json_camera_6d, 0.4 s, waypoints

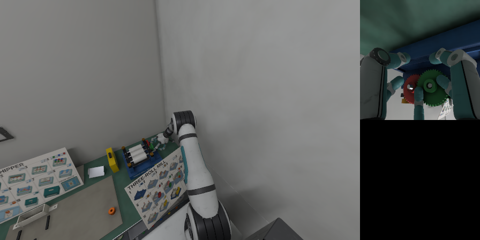R -205 220 1053, -60 64 48, -61 2 -79, 62, tips 0 -40 147, 37 -12 147, 25 30 147, -25 30 147, -37 -12 146. Base. Camera 906, 0 -80 -60
{"arm": {"position": [-0.205, 0.220, 1.053], "rotation": [0.515, 0.768, -0.382, -0.611, 0.017, -0.791], "gripper": 0.062, "thumb": [0.000, -0.040, 0.147], "index": [0.037, -0.012, 0.147], "middle": [0.025, 0.030, 0.147], "ring": [-0.025, 0.030, 0.147], "little": [-0.037, -0.012, 0.146]}, "base": [0.000, 0.000, 0.000]}

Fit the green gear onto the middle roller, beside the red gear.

{"arm": {"position": [-0.209, 0.222, 1.051], "rotation": [0.517, 0.766, -0.381, -0.613, 0.020, -0.790], "gripper": 0.075, "thumb": [0.000, -0.041, 0.147], "index": [0.039, -0.013, 0.147], "middle": [0.027, 0.042, 0.148], "ring": [-0.026, 0.042, 0.148], "little": [-0.039, -0.013, 0.146]}, "base": [0.000, 0.000, 0.001]}
